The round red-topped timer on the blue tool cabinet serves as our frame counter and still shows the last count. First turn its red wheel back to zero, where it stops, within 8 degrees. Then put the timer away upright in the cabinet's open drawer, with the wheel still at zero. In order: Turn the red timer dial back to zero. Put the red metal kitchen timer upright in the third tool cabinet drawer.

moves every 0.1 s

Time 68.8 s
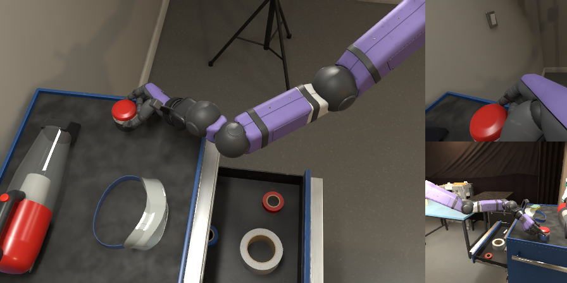C557 R446707406419557492490500600035t514510622i515583623m506536587r492532578l482532570e563677400

R500502500t502507499i501490500m500499498r500499498l500500499
R500504499t502521497i502479499m500498496r500499496l501499496
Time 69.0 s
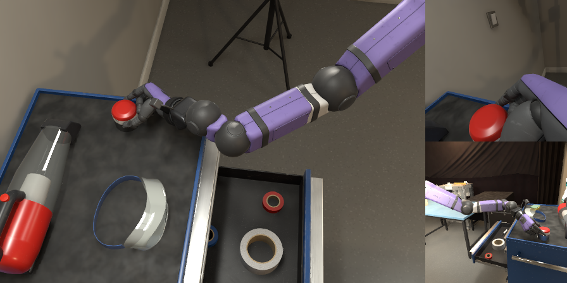C557 R446708406419557492490500599036t515508622i516582623m506536586r492531578l482532570e563677401

R500506500500499500500t502529495i503470496m500498496
R500508500500498500500i502470496m500498496r500499496l502499496
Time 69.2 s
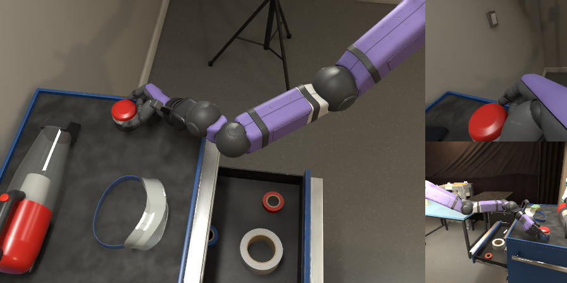C557 R446708406418557492490500599033t516510622i516581623m506535584r492531576l482532568e563678401

R500508501500495500500t500530494i502467494m500498496r500499496l502500496
R500507501500491499500m501499496r500499496l501500496
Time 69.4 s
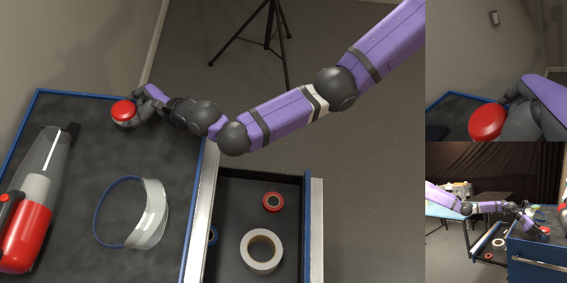C557 R446708406418556489487500599032t517510622i516580623m506533581r492530573l483531564e564680402

R500507503500487499500t499530493m501499496r500499496l501499496
R500506503500483499500m500499496r500499496l500499496
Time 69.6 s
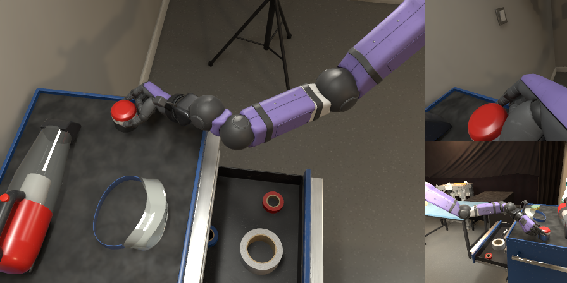C557 R446708406419556482478500598031t517510622i516580623m507533578r492529571l484531562e567685406

R500506503500481499500m500499496r500499496l500500496
R500506503500481499500m500499496r500499496
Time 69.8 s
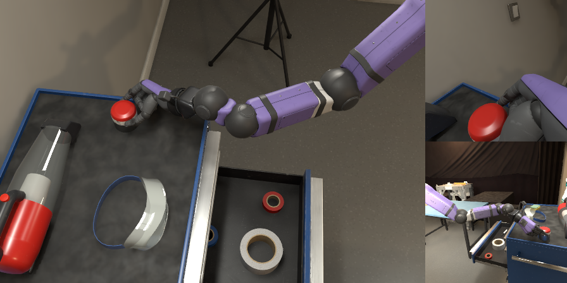C557 R446708406423557471465500594031t517510623i516580623m507532576r492529569l483530559e571691411

R500506503500481499500m500500496r500500496l500501498
R500505503501480499500
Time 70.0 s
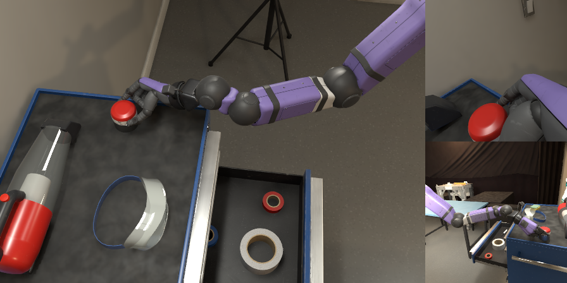C557 R446708407427557462453500588031t517510623i516580623m507532573r492528566l483531557e574695417

R500506503501480500500t498530493m500500497r500500497
R499506503500481500500
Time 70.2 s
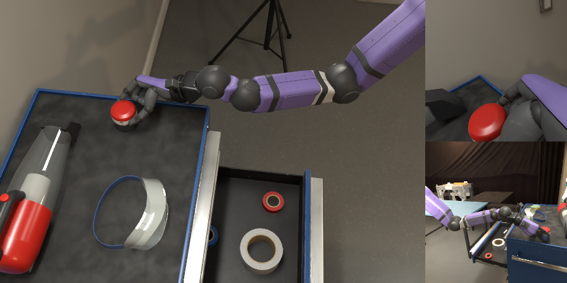C557 R445708407432557454444499583031t517510623i516580623m507532572r492529565l483531557e576698422

R499506503500481499500
R499506503500480499500
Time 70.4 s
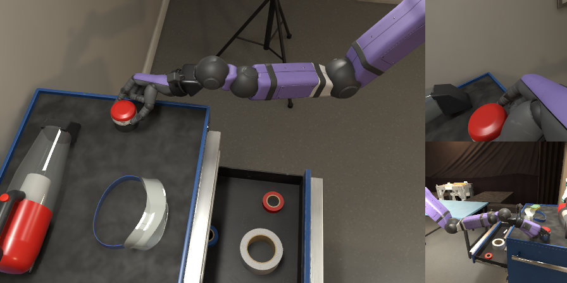C557 R445708407440557444431499572031t517510623i515580623m507532570r492528565l483531557e576699427

R499507502500480499500
R499507502500480499500
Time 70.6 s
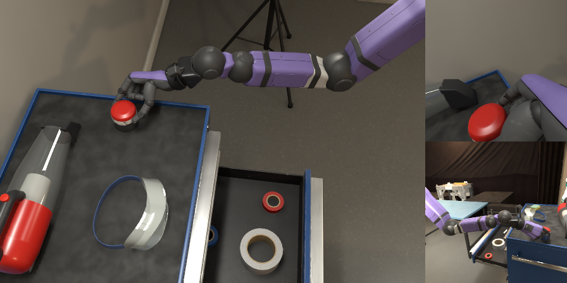C557 R445708407446557437424499564031t517510623i515580623m507532570r492528565l483531556e575698432

R499507502500480499500
R499506502500481499500t496530493m500501499r500501498
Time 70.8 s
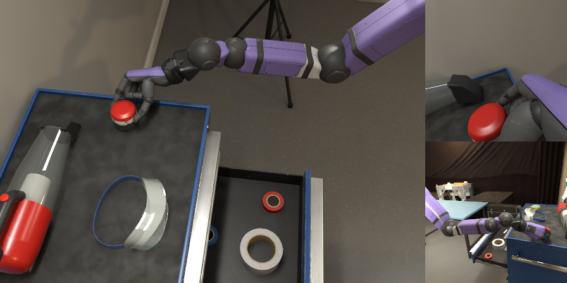C557 R445708407458557429414499550031t518510623i515580623m507532570r492528565l483531556e572696437

R499506502501481499500
R499507501501480499500
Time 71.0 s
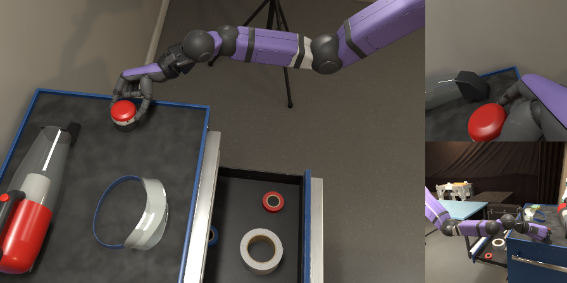C557 R444708407465557425409499542031t517510623i515580623m507532570r492529564l483531556e567692442

R499507501500480498500
R500507501500482498500
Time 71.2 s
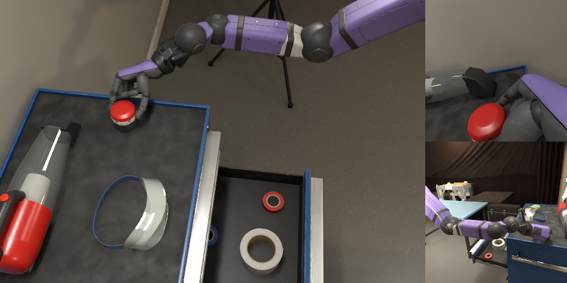C557 R444708407479557420403499525031t518510623i515580623m507532570r492529564l483531556e561685446

R502506501501488499500
Rt495530493
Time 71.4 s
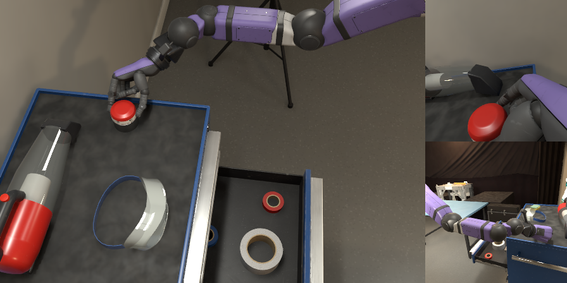C557 R444708407486557419401499516031t517510623i515580623m507532570r492529564l483531556e556680449

hold
hold
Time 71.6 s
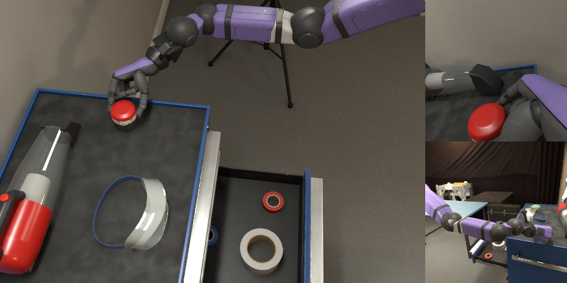C557 R444708407487557419401499515031t517510623i515580623m507532570r492529564l483531556e556679449

R503501500
R504494500t494530493
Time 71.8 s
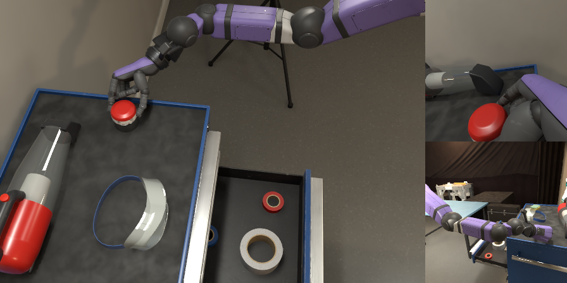C557 R444708407487557419401499515031t516510623i515580623m507532570r492529564l483531556e556679449

R507481498
R512470495t500530493i504467494
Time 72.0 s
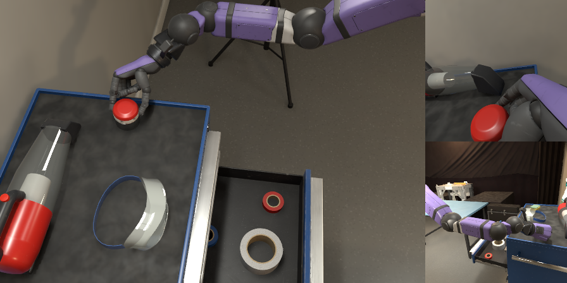C557 R446705407488558419401500515031t508511622i515580623m507532570r492529564l483531556e557680449

R525473489500501500500t506529493
R540486482499502500500t508529494
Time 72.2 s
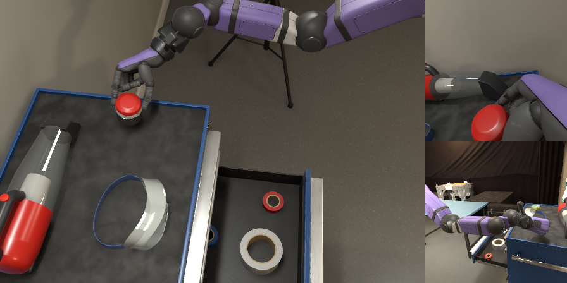C557 R450698405487558419401500516030t507511622i517580623m507532570r492529564l483531556e560684448

R550496478499502500500
R551498476500503500500t508530493
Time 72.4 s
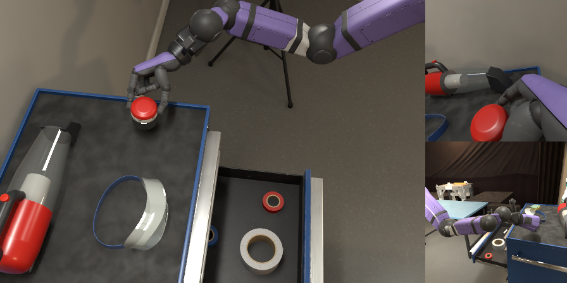C557 R460697401485557419402500518031t509511622i517580623m507532570r492529564l483531556e568692446

R550499476500504500500
R551501476499504500500
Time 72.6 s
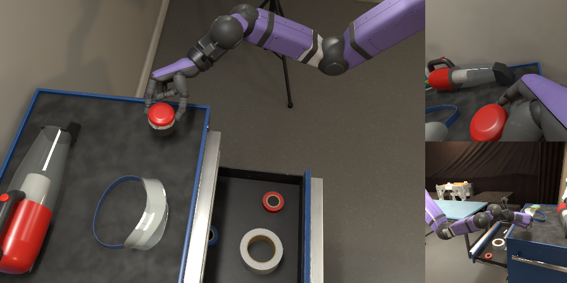C557 R471697396483558420402500521031t511511622i517580623m507532570r492529564l483531556e576699442

R551501476499504500500
R550500476499505500500
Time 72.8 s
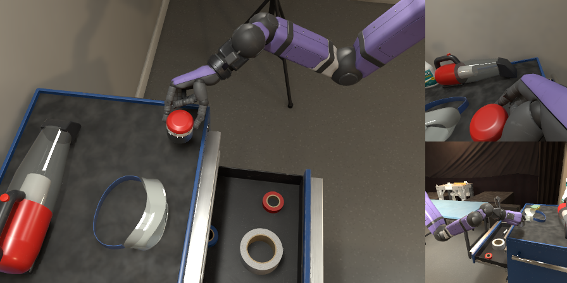C557 R482697391480557421403500524031t511511622i517580623m507532570r492529564l483531556e586705440

R551500476500506500500t507530493i502468494
R550500476500506500500
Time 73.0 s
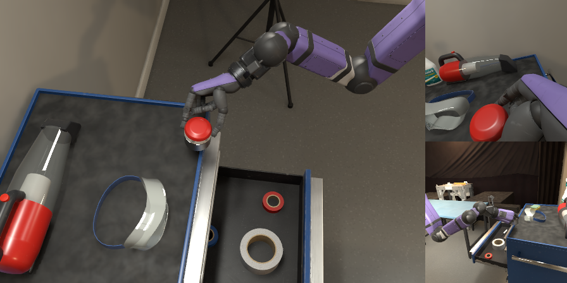C557 R492697386476558422404500529031t512510623i517580623m507532570r492529564l483531556e596709436

R543500479499505500500
R535501483499505500500
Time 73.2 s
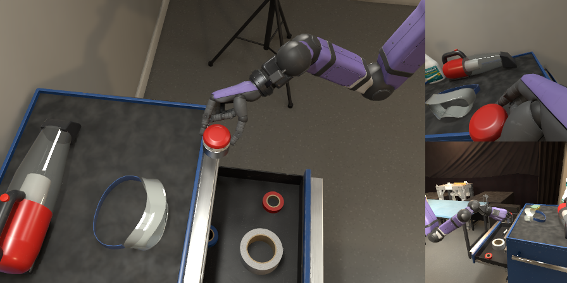C557 R500697383474557423405500532031t514510623i516580623m507532570r492529564l483531556e606712434

R531501486500504500500
R529503486500503500500
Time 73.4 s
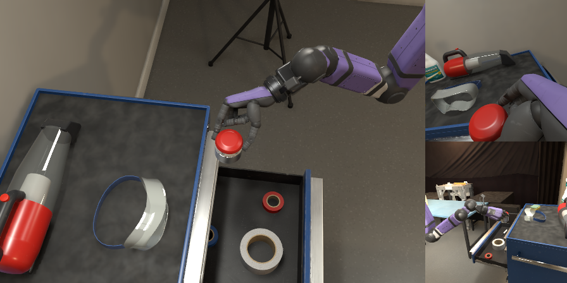C557 R509697379471557424407500536031t515510623i516580623m507532570r492529564l483531556e614714434

R525506488499503500500
R522508489499504500500
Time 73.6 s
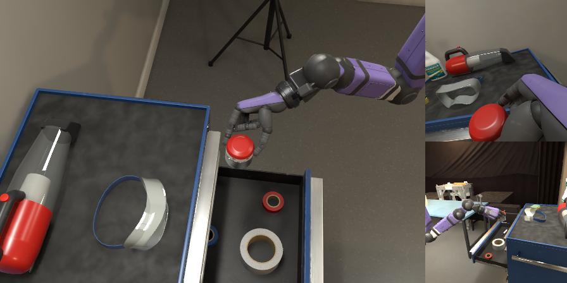C557 R514698376469557424407500537031t515510623i516580623m507532570r492529564l483531556e621715434

R522509490500504500500
R522517490500504500500
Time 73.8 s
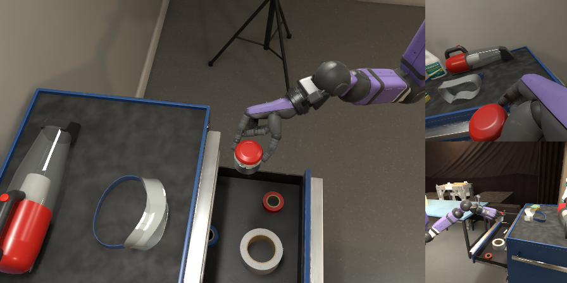C557 R519700374467557425408500540031t515510623i516580623m507532570r492529564l483531556e625715435

R523532490500505500500
R520545491500506500500
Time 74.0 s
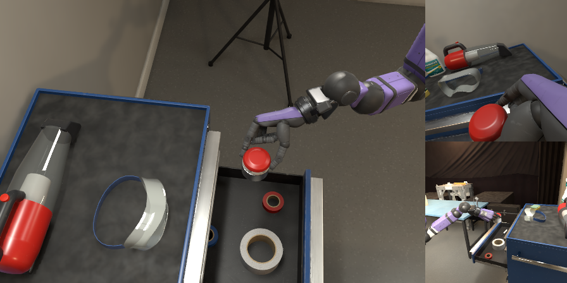C557 R524706372465557426410500543031t515510623i516580623m507532570r492529564l483531556e630715438

R512552494500506500500
R503554498500505500500
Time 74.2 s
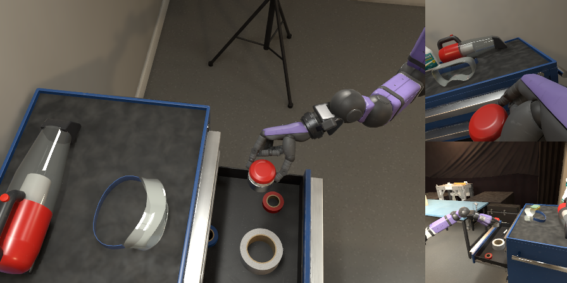C557 R527717370462557428412500547031t515510623i516580623m507532570r492529564l483531556e633715441

R499555500500504500500
R497555500500504500500
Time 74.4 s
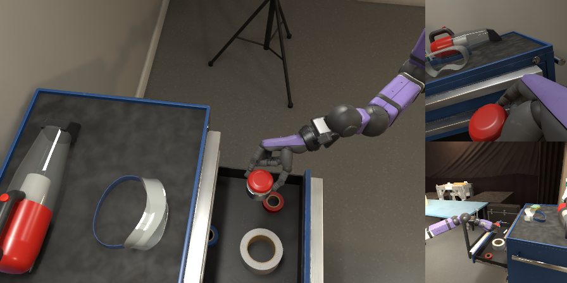C557 R527726370460557429413499549031t515510623i516580623m507532570r492529564l483531556e635715443

R497554500
R495553500
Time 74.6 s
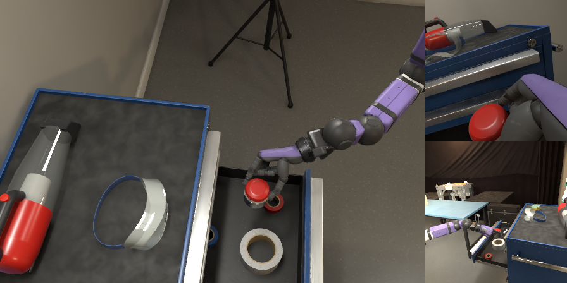C557 R526738370458557430414499551031t515510623i516580623m507532570r492529564l483531556e635715444

R493554501
R491552501
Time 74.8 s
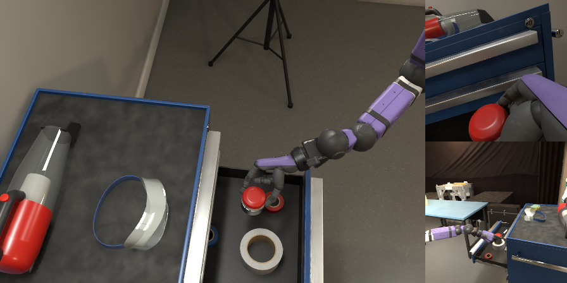C557 R525752371458557430414499551031t515510623i516580623m507532570r492529564l483531556e635715443

R490549501
R490545502
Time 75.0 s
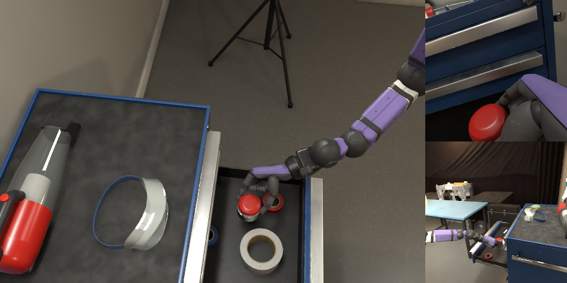C557 R523761371458557430414499551031t515510623i516580623m507532570r492529564l483531556e632715440

R492539502
R496532501
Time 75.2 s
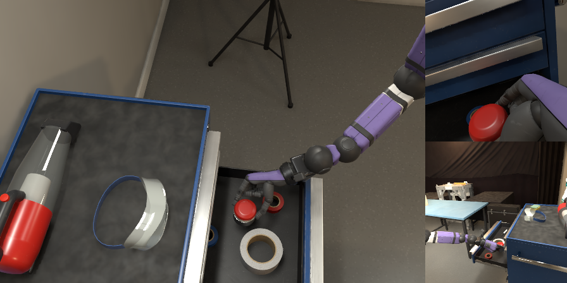C557 R521772371458557430414499551031t515510623i516580623m507532570r492529564l483531556e629715437

R499526500
R500519500
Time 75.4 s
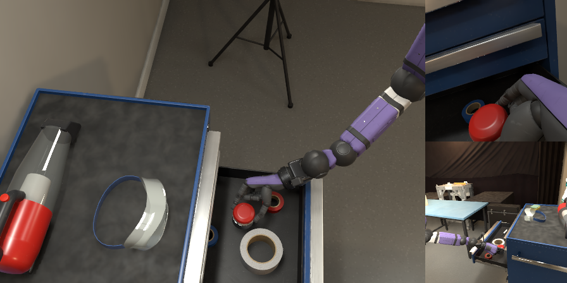C557 R521778371458557430414499551031t515510623i516580623m507532570r492529564l483531556e627715436

R499512500
R499507500
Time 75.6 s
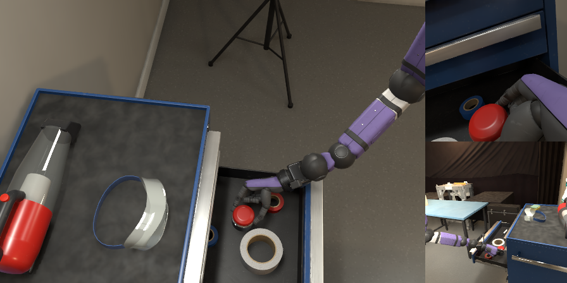C557 R521781371458557430414499551031t515510623i516580623m507532570r492529564l483531556e626715435

R499506500500497500500
R499505501500493499500
